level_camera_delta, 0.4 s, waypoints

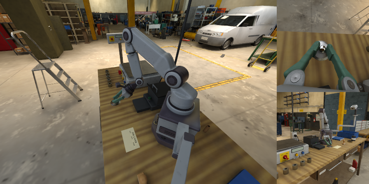R -158 456 494, -76 65 -6, -8 -1 100, 19. Camera 559, 0 62 78, 100 0 0

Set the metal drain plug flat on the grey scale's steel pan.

R542434624500534500496
